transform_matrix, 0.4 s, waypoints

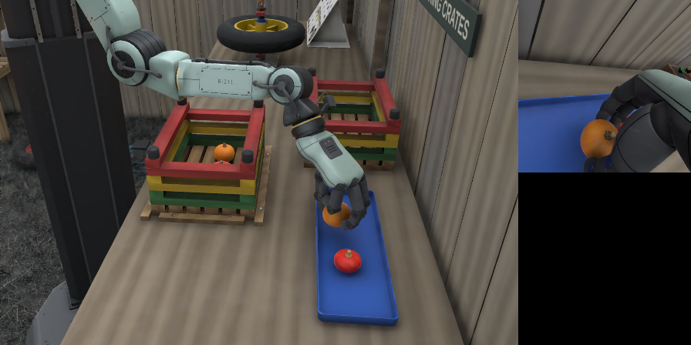R 595 409 912, 0 0 -100, 97 25 0, 49, tips 19 21 149, 31 90 150, 8 89 150, -13 48 74. Base. Camera 1262 -60 1483, -78 35 -52, 41 91 0
matrix: -0.255 0.967 -0.003 0.595 0.967 0.255 0.005 0.409 0.005 -0.001 -1.000 0.912; gripper: 0.049; thumb: 0.019 0.021 0.149; index: 0.031 0.090 0.150; middle: 0.008 0.089 0.150; ring: -0.013 0.048 0.074
base: 0.000 0.000 0.000

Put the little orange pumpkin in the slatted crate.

matrix: -0.205 0.979 -0.007 0.529 0.979 0.205 0.003 0.382 0.005 -0.006 -1.000 0.973; gripper: 0.035; thumb: 0.020 0.032 0.148; index: 0.031 0.084 0.149; middle: 0.008 0.084 0.149; ring: -0.013 0.050 0.070
